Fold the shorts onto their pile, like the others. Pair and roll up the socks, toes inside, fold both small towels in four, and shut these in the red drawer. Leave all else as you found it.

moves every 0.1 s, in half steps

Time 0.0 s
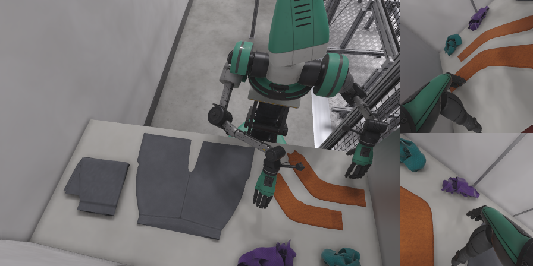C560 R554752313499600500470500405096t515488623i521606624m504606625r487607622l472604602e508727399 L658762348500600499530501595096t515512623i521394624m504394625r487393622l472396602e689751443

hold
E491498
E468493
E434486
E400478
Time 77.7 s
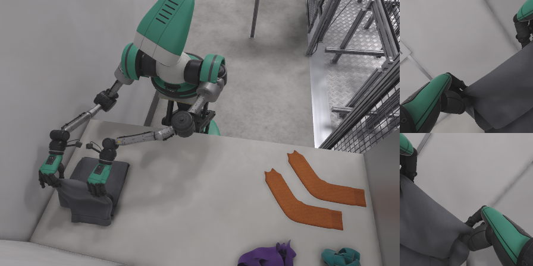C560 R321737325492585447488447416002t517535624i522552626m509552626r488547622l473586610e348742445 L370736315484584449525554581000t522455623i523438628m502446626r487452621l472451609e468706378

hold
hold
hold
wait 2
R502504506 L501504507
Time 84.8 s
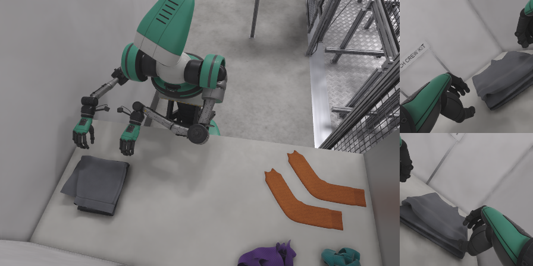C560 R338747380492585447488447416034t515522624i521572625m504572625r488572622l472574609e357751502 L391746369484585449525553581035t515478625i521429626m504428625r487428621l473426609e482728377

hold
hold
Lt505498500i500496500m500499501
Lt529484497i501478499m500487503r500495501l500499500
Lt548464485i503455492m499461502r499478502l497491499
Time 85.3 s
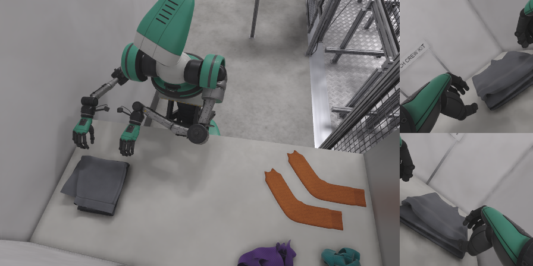C560 R338747380492585447488447416034t515522624i521572625m504572625r488572622l472574609e357751502 L391746369484585449525553581038t533470624i522415626m504420628r487425622l472426609e482728377

Lt546446468i505439475m500442492r498456496l493479496
Lt519439457i504453474m500440479r496444483l490464486
Lt494451463i502477483m501463481r497456480l492466482
Lt487472478i501492492m501484488l495476484
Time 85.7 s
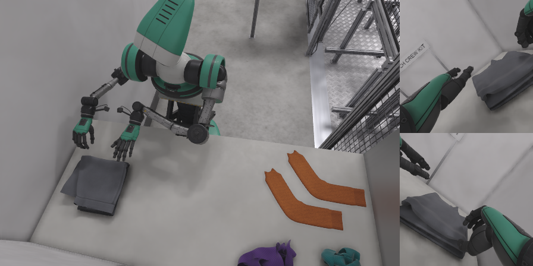C560 R338747380492585447488447416034t515522624i521572625m504572625r488572622l472574609e357751502 L391746370484585449525553581031t565403578i526360601m504354610r483364607l462387594e482728377

Lt490489492i501496496m500491491r499490491l498488489
Lt494497500m500493493r499493492l498493493
Rt504502500i500504501m500500501 Lt496499501
Rt527514498i501520500m500513503r500505501l500501500 Lt497499500r500497497
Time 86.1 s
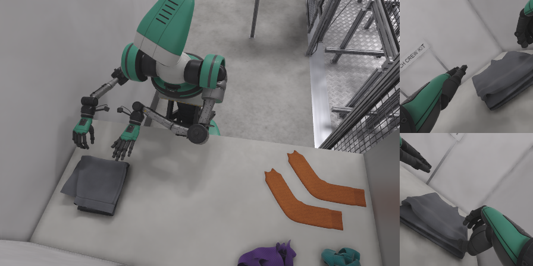C560 R338747380492585447488447416034t516523625i521572625m504572625r488572622l472574609e357751502 L391746370484585449525553581030t556397575i527356597m504347602r482356598l460377585e482728377

Rt547535486i503547491m500539502r498525501l497510499 Lt499499499
Rt547553469i504556479m500559492r497546495l492527493
Rt521561457i504545477m501560479r496558481l490540483
Rt494551461i502525482r497541480l492535479
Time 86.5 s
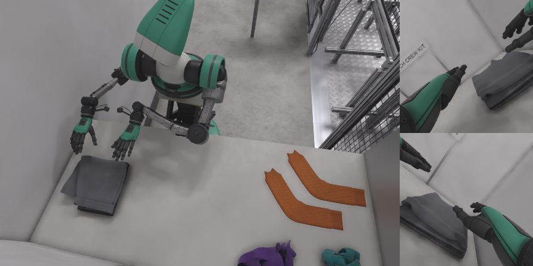C560 R338747379492585447488447416038t571584589i526636605m504639615r484628612l463608598e357751502 L391746369484585449525553581030t556396574i527356597m504346602r482355598l460377585e482728377

Rt485529478i501512489r498521486l495521483
Rt490512492i501504495m500509491r499510491 Lt501500500
Rt494503499i500503496r499507494l499503497
R501502492500502500500m500505495r500505495 L498502501
